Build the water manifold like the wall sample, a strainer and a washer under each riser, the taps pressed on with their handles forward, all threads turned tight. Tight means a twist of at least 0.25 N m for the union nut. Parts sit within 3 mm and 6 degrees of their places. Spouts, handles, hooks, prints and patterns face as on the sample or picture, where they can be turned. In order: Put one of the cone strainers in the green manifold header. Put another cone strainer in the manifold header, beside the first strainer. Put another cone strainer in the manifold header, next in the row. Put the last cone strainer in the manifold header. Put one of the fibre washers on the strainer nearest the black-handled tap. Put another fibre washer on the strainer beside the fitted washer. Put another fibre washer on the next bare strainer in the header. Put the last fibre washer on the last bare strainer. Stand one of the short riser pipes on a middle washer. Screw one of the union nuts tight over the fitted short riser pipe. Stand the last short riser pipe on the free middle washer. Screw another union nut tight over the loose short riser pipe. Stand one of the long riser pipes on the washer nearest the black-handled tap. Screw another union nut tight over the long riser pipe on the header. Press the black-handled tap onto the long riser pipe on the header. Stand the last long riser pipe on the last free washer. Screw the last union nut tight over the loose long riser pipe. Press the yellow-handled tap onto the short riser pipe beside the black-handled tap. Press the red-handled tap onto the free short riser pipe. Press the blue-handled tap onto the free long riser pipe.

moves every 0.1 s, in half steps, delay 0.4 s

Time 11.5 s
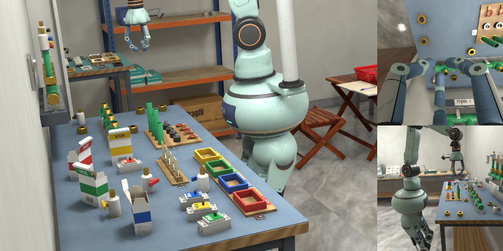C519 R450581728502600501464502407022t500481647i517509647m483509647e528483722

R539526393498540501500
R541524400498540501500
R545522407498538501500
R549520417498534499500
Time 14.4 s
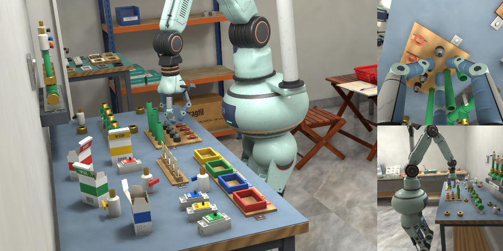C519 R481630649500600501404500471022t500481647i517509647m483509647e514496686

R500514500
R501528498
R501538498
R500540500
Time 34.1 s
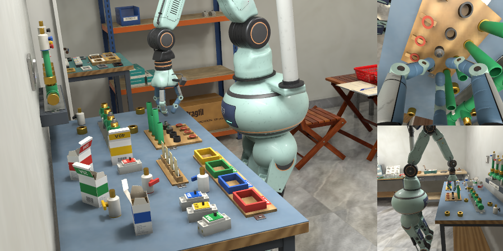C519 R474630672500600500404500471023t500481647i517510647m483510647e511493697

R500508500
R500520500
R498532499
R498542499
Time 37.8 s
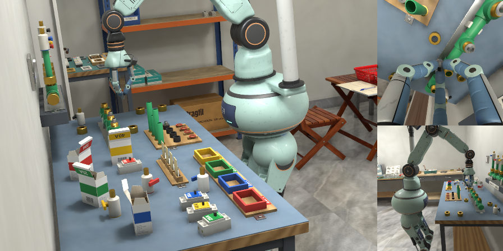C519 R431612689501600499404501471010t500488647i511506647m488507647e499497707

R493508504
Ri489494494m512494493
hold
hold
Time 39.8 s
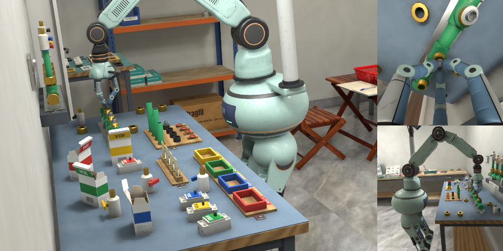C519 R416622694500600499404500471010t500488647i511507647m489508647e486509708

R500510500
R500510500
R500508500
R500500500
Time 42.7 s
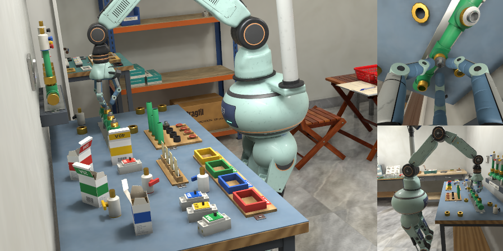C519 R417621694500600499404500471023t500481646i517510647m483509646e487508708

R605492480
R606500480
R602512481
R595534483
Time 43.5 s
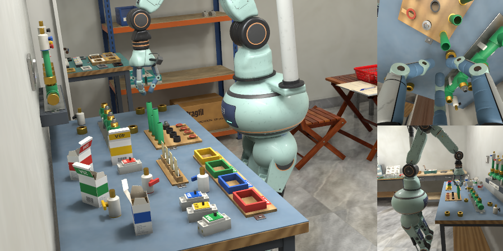C519 R457613687499600500404499471022t500481646i517510647m483509646e514488708

R502534499
R500516500
hold
hold
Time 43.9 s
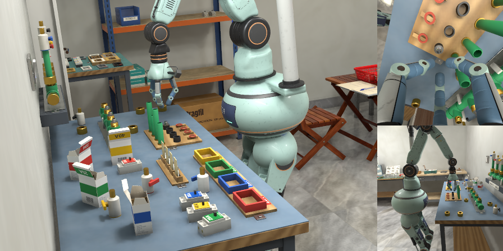C519 R470626684500600500404500471022t500481646i517509647m483509646e512490704

R499514502
R498530501
R498538499
R500540500
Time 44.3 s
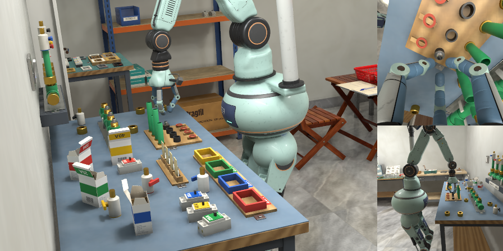C519 R470631684500600500404500471022t500481646i517509647m483509646e508493703

R500534500
R500522500
R500510500
hold
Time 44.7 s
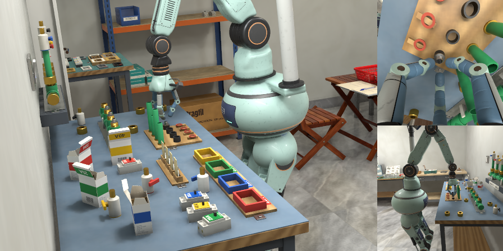C519 R470637684500600500404500471022t500481646i517509647m483509646e504496701

hold
hold
Rt500505500i495497500m504498500
hold
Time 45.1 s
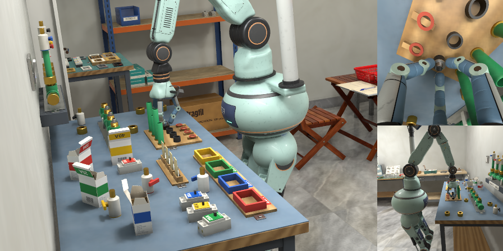C519 R470642684500600500404500471022t500481646i517509647m483509646e500499699

Rt500505500i495497500m504498500
Rt500505500i495497500m504498500
Rt500503500i495497500m504498500
Rt500502499i497499498m502499499
Rt500505497i493496495m506497496
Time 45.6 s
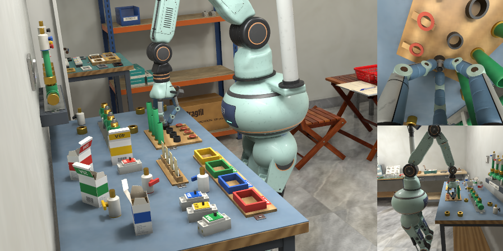C519 R470642684500600500404500471014t500486647i513507647m486508646e500499699

R500502500t500508495i490494493m510495494
R500496500
R500486500
R500470500t500506497i489494494m510494494
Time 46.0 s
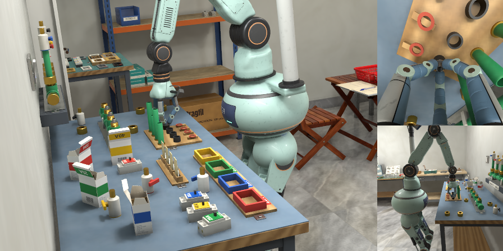C519 R470642684500600500404500471011t500487647i511506647m487507647e500499699

R500450500
R500428500
R500410500
R485408508
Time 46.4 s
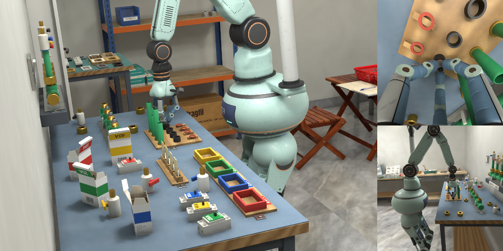C519 R470640684500600500404500471010t500488646i511506647m487507647e501498699

R458420523
R431446535
R413474544
R406496548
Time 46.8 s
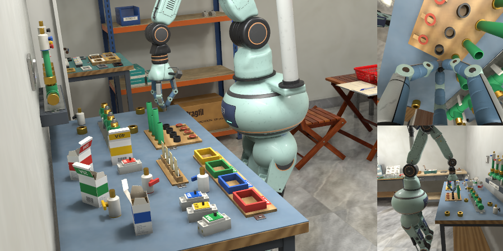C519 R470623685500600499404500471010t500488646i511506647m487507646e513490705

R403502550
R403504550
R405504550
R405504550t500506498i489495494m511494494
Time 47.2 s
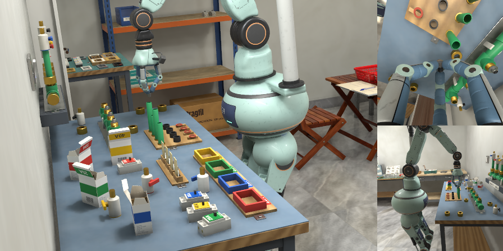C519 R454613693500600499404500471010t500488646i511506647m487507646e515488710

R405504550
R408504547
R416502543
R435506534
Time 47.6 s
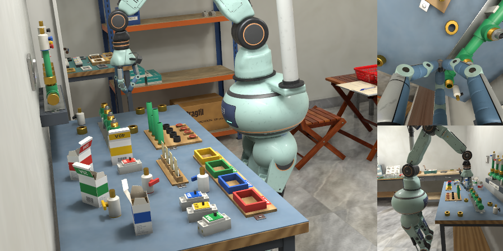C519 R433613704501600499404500471010t500488646i511506647m487507646e501495713

R462514522
R483514509
R493506502
hold
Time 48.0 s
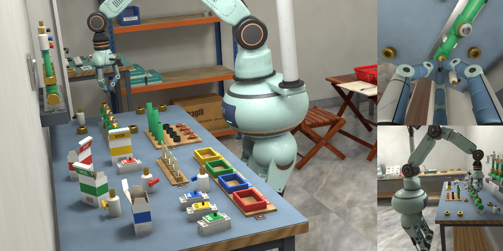C519 R414614714501600499404500471010t500488646i511506647m487507647e488505717

hold
hold
R501502498
R501506498
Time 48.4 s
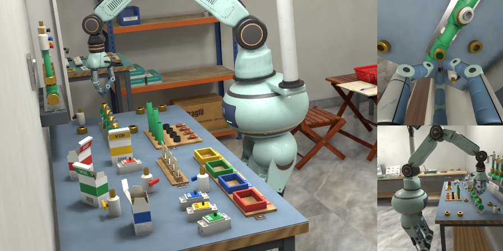C519 R410616716500600499404500471010t500488646i511506647m487507647e484509718

R500510500
R500510500i488496494
R500510500
R500510500
R500510500
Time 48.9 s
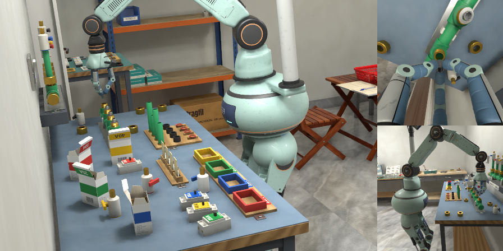C519 R410617715500600499404500471010t500488646i511506647m487507647e484509718

R500510500
R500510500
R500510500t500504498i491495495m510496495
R500510500t500503499i492496496m509497496
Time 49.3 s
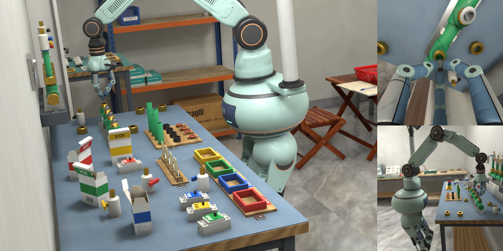C519 R410619715500600499404500471010t500488646i511507647m487507647e483510718

R500510500m509496495
R502510501
R502510499
R500510500
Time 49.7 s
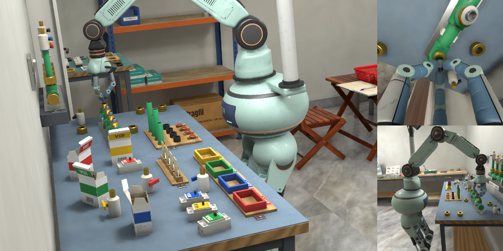C519 R410621715500600499404500471010t500488646i511507647m487508647e482511718

R500510500
R500510500
R502510501
R502508501
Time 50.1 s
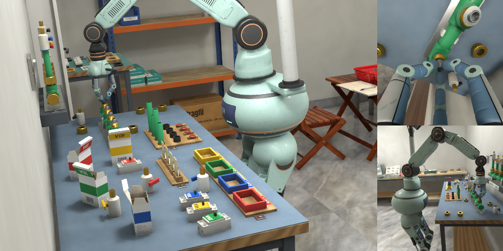C519 R410624715500600499404500471011t500488647i511507647m487508646e482512718

R500500500t500505498i492495496m509495495
Ri491495495
hold
hold
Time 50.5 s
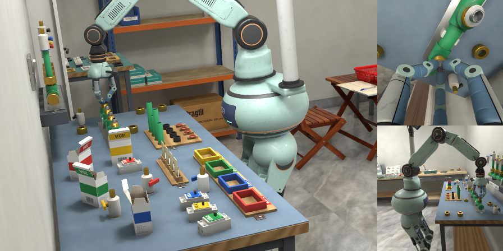C519 R410626715500600499404500471011t500488647i511507647m487508646e481513718

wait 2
Rt500504498i493496496m508495496
Rt500502499i497498498m503498498
Rt500499500i501500500m499500500
Rt500497500i503502500m497502500
Rt500495500i504503500m496503500
Rt500494500i505503500m495503500
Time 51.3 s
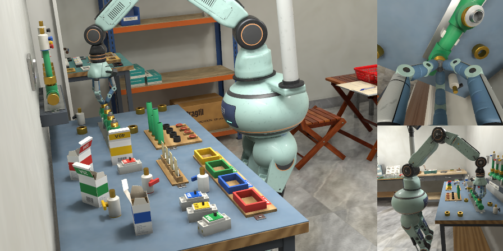C519 R410625715500600499404500471011t500488647i511507647m487508646e481513718

Rt500496500i504501500m499500500
Ri502500500
Rm501499500
hold
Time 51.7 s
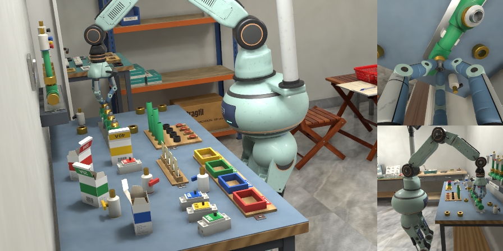C519 R410625715500600499404500471017t500484647i513509647m485509646e481513718

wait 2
R500498500
R500490500
R500478500
R500460500
R500446500
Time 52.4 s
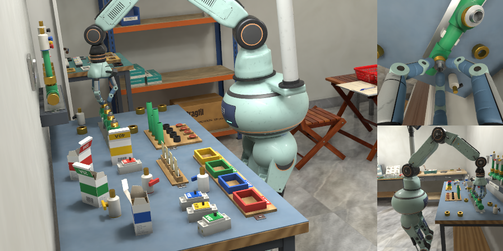C519 R410625715500600499404500471022t500480647i516510647m484510646e481513718

R500450500
R500464500
R500480500
hold
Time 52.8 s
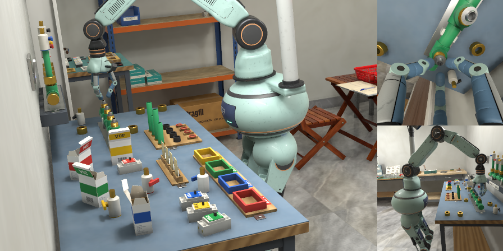C519 R410619715500600499404500471022t500480647i516510647m484510646e483511718

hold
hold
Rt500499501i502501501m498501501
Rt500486504i512507504m487507504
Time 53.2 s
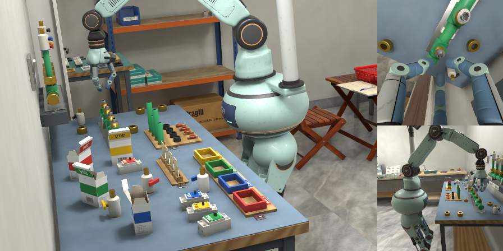C519 R410612715500600499404500471022t500480647i516510647m484510646e486507718

Rt500464506i531518506m469518506
Rt500451501i545526501m455526501
Rt500456495i541524495m459524495
Rt500472494m474515494
hold
Ri505502498
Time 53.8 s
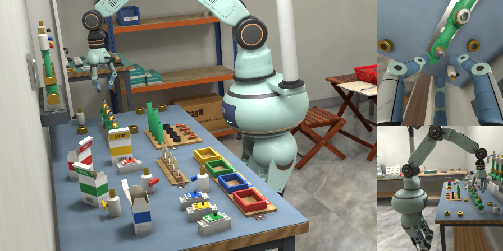C519 R410612715500600499404500471054t500464652i529517651m470517651e486507718

hold
R505500497t500510500i492495500m508495500
R517500493t500513500i490494500m510494500
R531500489t500511499i490495499m509495499
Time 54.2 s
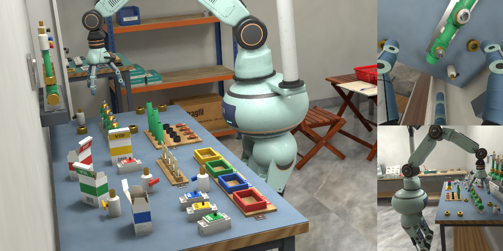C519 R410612715500600499404500471142t500419647i569540647m430540647e486507718

R545500482t500507499i491495499m508495499
R553498479t500505500i490494500m509495500
R555500477t500505500i489494500m510494500
R555500479t500506500i489494500m510494500
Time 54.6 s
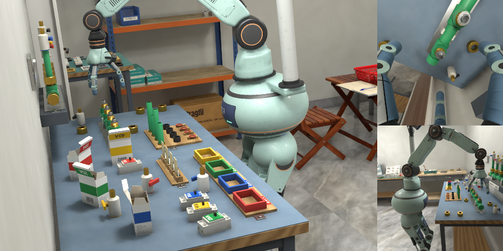C519 R412612715500600499404500471130t500427647i563536647m437537647e487506718

R555500479t500507500i489494500m510494500
R553500479t500508500i489494499m510494500
R555500477t500509500i490494495m510494497
R555498477t500509500i490494491m510494493
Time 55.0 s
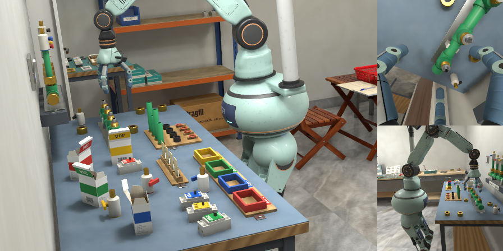C519 R423612710500600499404499471107t500435647i551529647m448530647e494500716

R555498479t500509500i489493488m511494488
R553500479t500510497i490494491m511494489
R555500477t500512492i491495495m510494493
R555500479t500512489i498499498m508496497
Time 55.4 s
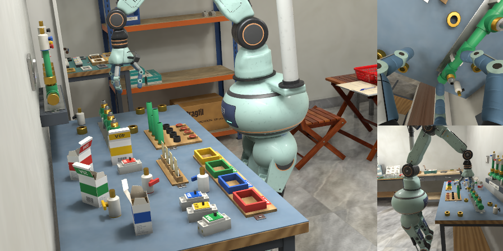C519 R435612706500600500404499471080t500445647i537522645m460523646e502495714

R555500479t500512489i496498499m505497499
R553500479t500510494
R553500477t500507497i498499500
R555500477t500504500
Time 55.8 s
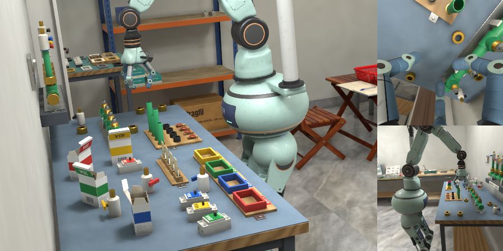C519 R447612701500600500404500471050t500459643i525514633m474515633e509490713

R555500479t500495503i497498499m503498499
R555500479t500493502i500500501m500500501
R553500479t500503498m499500500
R553502479
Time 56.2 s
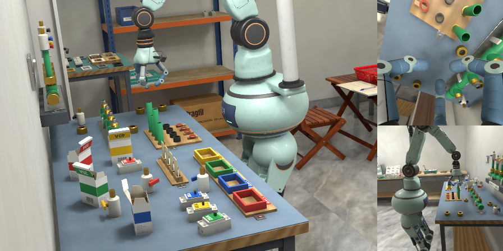C519 R459612696500600500404500471035t500472633i521512632m479512632e517487712

R553508479t500506498
R548518481
R533536487
R519550493
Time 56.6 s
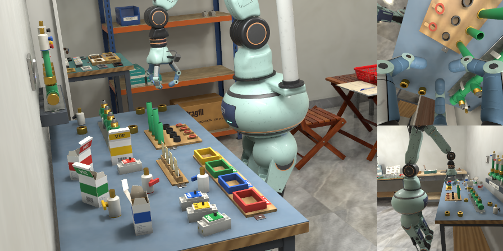C519 R471612691500600500404500471036t500469634i521512633m480512633e524484712

R507556496
R502558499
R500558500500498500500
R500554500
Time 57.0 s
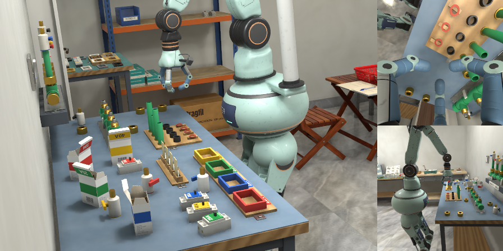C519 R481617687500600500404500471033t500475632i521512633m479512632e526484710

R500544500
R500530500
R500514500
R500504500
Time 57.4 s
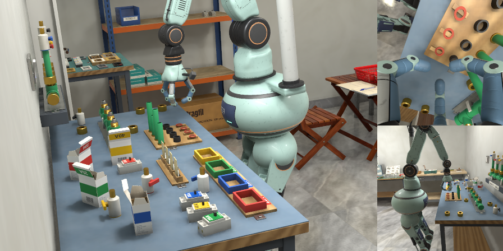C519 R482629687500600500404500471033t500475632i521512633m479512632e515489705

hold
hold
R500514500
R500530500
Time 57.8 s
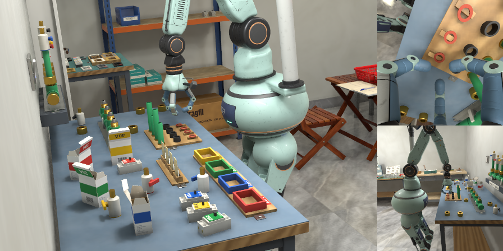C519 R482636687500600500404500471033t500475632i521512633m479512632e509493701

R500542500
R500544500
R500534500
R500522500
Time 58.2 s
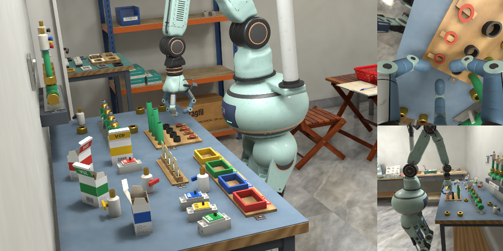C519 R482639687500600500404500471033t500475632i521512633m479512632e508493701

R500510500
hold
hold
Rt500504500i495497499m504498500
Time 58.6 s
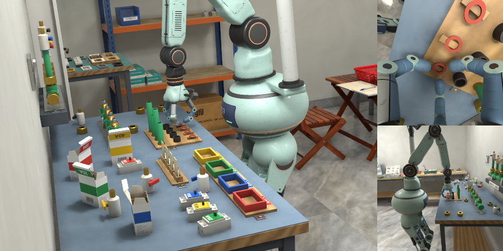C519 R482647687500600500404500471033t500475632i521512633m479512632e500499697

hold
Rt500504500m504498500
Rt500503500i496498500m504498500
Rt500503500i496498500m504498500
Rt500504500i496498500m504498500
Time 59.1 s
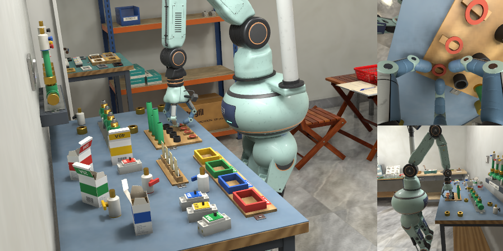C519 R482648687500600500404500471029t500478632i519511633m480511632e499500697

Rt500504500i496498500m504498500
Rt500500499i499499499m501499499
R500502500t500501498i496497497m504498497
Rt500502498i495497496m505497496
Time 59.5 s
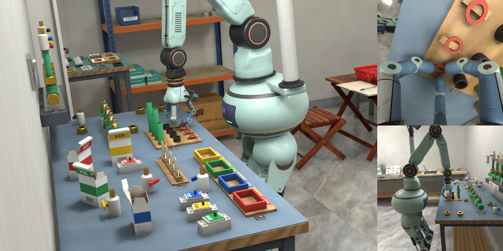C519 R482648687500600500404500471019t500482633i514508632m485508632e499500697

R500498500
R500492500m505498497
R499482502
R498464501
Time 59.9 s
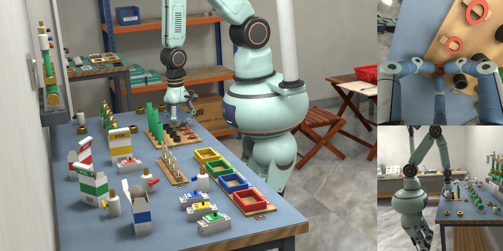C519 R482648687500600500404500471018t500482632i514508633m485508633e499501697

R493446502
R484430505
R471418512
R457418518
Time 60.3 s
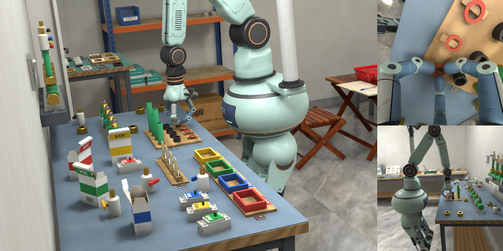C519 R482645687500600500404500471018t500482633i514508633m485508633e501499697

R440428524
R424442529
R417460533
R410472535
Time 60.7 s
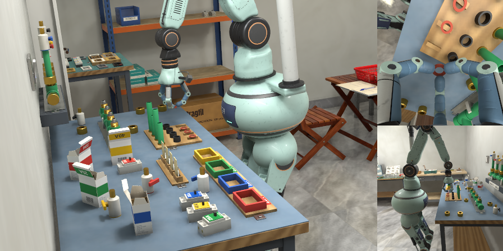C519 R477629689500600500404500471018t500482633i514508633m485508633e513490705

R407484536
R407494538
R407500538
R407502538
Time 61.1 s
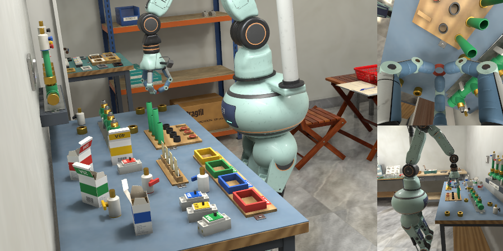C519 R460617695500600499404500471018t500482633i514508633m485508633e515488711

R405502538
R407502536
R407504536
R417504533
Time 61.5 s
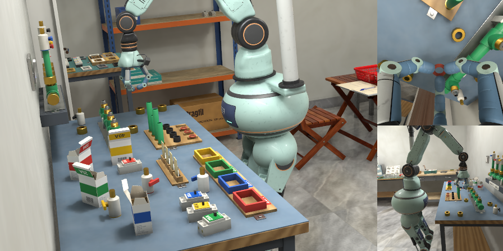C519 R439615704501600499404500470018t500482633i514508633m485508633e504493713

R429504528
R452508519
R476514509
R491510503
